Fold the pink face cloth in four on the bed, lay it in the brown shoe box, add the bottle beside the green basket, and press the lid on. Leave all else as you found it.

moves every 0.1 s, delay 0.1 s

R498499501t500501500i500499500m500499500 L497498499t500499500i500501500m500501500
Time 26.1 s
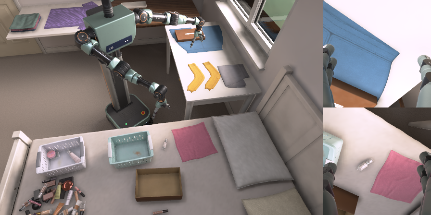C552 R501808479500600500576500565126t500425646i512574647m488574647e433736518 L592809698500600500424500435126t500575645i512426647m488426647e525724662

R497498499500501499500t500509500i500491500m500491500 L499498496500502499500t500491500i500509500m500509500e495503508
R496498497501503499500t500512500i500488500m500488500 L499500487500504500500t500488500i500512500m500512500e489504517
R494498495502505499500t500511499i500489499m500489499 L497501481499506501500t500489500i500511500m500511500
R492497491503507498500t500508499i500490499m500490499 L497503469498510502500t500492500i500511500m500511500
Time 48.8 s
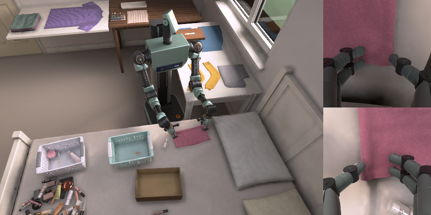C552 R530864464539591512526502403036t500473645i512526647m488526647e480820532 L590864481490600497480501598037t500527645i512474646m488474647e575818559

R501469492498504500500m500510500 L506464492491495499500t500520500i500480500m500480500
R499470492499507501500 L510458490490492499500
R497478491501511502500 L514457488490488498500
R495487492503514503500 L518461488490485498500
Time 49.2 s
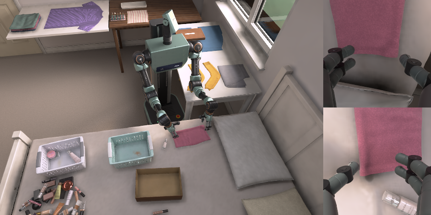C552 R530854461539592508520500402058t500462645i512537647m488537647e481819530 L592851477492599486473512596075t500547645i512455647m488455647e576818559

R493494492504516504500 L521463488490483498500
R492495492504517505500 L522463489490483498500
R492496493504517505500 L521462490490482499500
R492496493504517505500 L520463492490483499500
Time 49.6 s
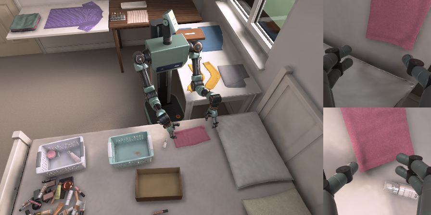C552 R527850457536593504499505400060t500461645i512537647m488537647e481817527 L601836472500596471453525585079t500549645i512453646m488452647e580816557

R492496493504517504500 L520463493490483500500
R491495492503518504500 L519463494489483500500
R491495492503518504500 L519464495488483501500
R492495492503517504500 L518465497488484501500
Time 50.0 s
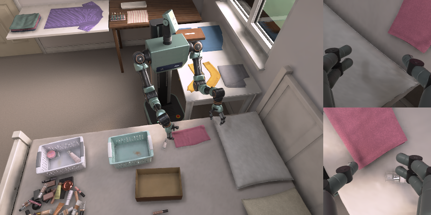C552 R524849454530595502474510404060t500461645i512537647m488537647e481816525 L609821468508591459434536566079t500549645i512453646m488452647e585813554

R491496492503518504500 L518465497488484502500
R491496493502518504500 L517466498488484502500
R491495492502519504500 L517466499488484503500
R492494492502518503500 L516467501488485503500
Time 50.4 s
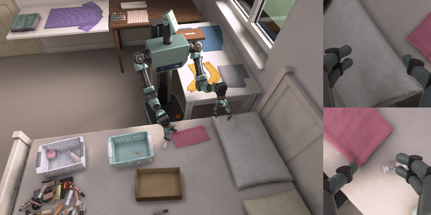C552 R520848450525597498450512414060t500461645i512538647m488537647e481815523 L617807466517583447421544542079t500549645i512453646m488452647e589812554

R491495492501519503500 L515468501487485503500
R491496493501519503500 L515469502486485503500
R490495492501519503500 L515469503486486504500
R490495491501520503500 L514469503486487505500
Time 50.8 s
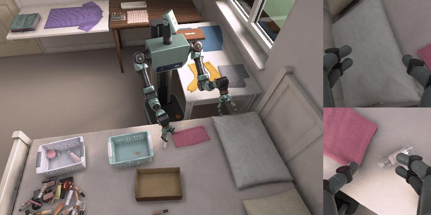C552 R517846447520598495429511431060t500461645i512538647m488537647e480813522 L624794466526573437412545516079t500549645i512453646m488452647e593810553

R490495492501520503500 L513470503486487505500
R490495492501520503500 L513471504486487505500
R490494492500520503500 L512471506485488505500
R490495492499520502500 L512473506485489505500
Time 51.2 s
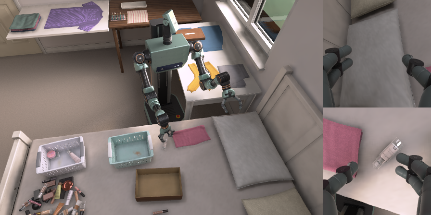C552 R513844443514599492412508454060t500461645i512538647m488537647e480812519 L630781467534562429408539491079t500549645i512453646m488452647e598809554

R490495492499519502500 L511474506485490505500
R490495492499519502500 L510475506485490505500
R491495492499519502500 L509476506485491505500
R491496493499517501500 L508479506487492505500
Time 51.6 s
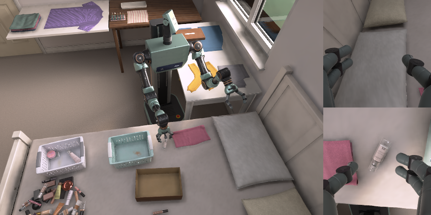C552 R509843439508599488402505480060t500461645i512538647m488537647e480810518 L635770469541549423409528470079t500549645i512453646m488452647e602808556

R493495495499514501500 L506483505490494504500
R495497497499509501500 L504488503493496503500
R497498499 L502493502496498501500
R498499500500501500500
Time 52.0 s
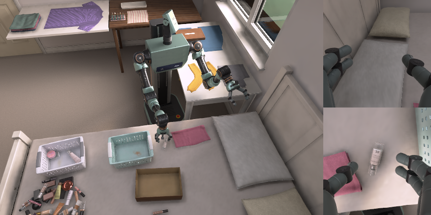C552 R506841437503599486400503500060t500461645i512538647m488537647e480809516 L638764471545540420411517458079t500549645i512453646m488452647e605808557

L499499501
L499499501500500500500
L499499501 B500501501
R500499501 L499499501 B497505510
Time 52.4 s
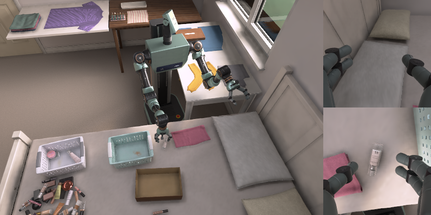C552 R505841436503599486400503501060t500461645i512538647m488537647e479809516 L638763471545539420411516457079t500549645i512453646m488452647e605808558

B491513526
B484521545
B479528559
B476531566
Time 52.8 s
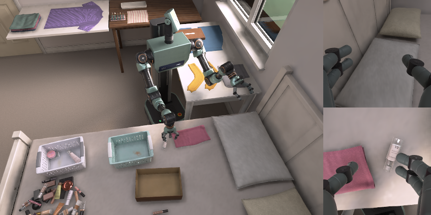C552 R524842442505599486400504493060t500461645i512538647m488538647e488809519 L652763487552540425415517450079t500549645i512453646m488452647e611808568

B476531565
B480527556
B486520542
B492511525
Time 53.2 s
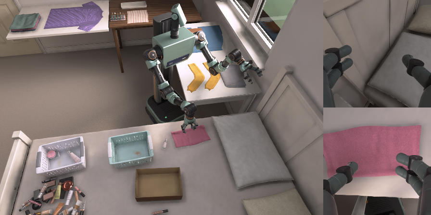C552 R560841461506599487403503476060t500461645i512538647m488538647e512809529 L680763528564539434425516436079t500549645i512452646m488452647e624808600

hold
hold
hold
hold
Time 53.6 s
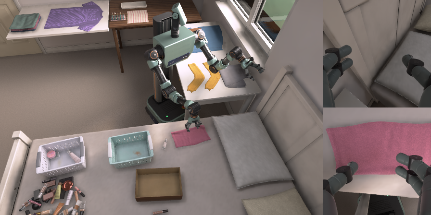C552 R565842462507599487404503473060t500461645i512538647m488538647e517809532 L682763532566540436426516434080t500549645i512452646m488452647e626808607

hold
hold
hold
R499501500
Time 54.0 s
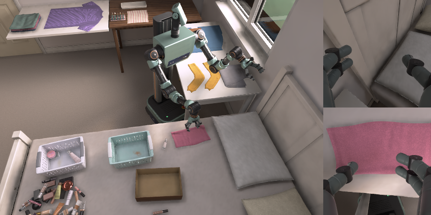C552 R565841463507599487404503473060t500461645i512538647m488538647e517809532 L682763533566539436427516434080t500549645i512452646m488452647e626808607

R499509500501500501500
R499521501503500502500
R499534500505501504500
R499541499506501504500
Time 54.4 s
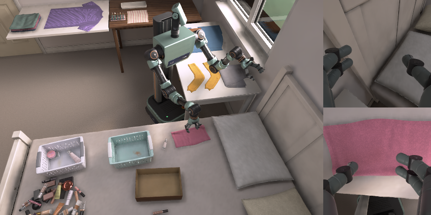C552 R565847463505599490404502473060t500461645i512538647m488538647e517809532 L682763533566540436427516434080t500549645i512452646m488452647e626808607

R499541499506501504500
R499535500505500503500
R498526500503500502500
R498518500
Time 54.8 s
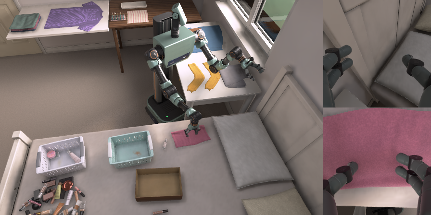C552 R565864463499600499403499474060t500461645i512538647m488538647e518806529 L682763533566540436427516434080t500549645i512452646m488452647e626808607

R499514501
R500513501
R500508501
hold
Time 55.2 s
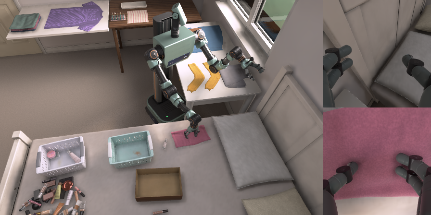C552 R564870462499600499403498474060t500461645i512538646m488538647e519805528 L682763533566539436427516434080t500549645i512452646m488452647e626808607

R499502501
hold
Rt500504500i500496500m500496500
Rt500505500i500495500m500495500
hold
R499502501t500505500i500495500m500495500
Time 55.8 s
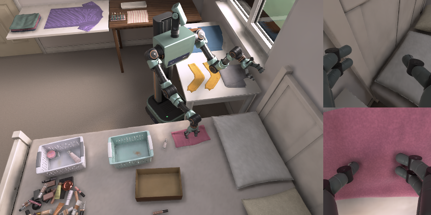C552 R564869462499600498403498474056t500463645i512536647m488537647e519805528 L682763533566540436427516434080t500549645i512452646m488452647e626808607

Rt500505500i500495500m500495500
Ri500495500m500495500
Rt500505500i500495500m500500499
Rt500505500i500495500m500501500
Rt500505500i500495500
Rt500501500i500495500
R498502501500500501500i500495500
Ri500494500
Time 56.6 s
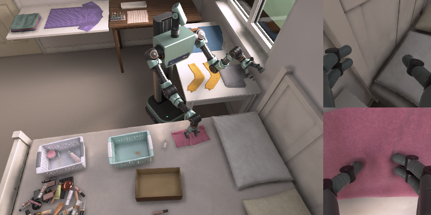C552 R565869462499600498403499474051t500466646i512532647m488536646e519805528 L682763533566539436427516434080t500549645i512452646m488452647e626808607

hold
Ri500494499
Ri500494499
Ri500494499
Ri500495500
Ri500495500
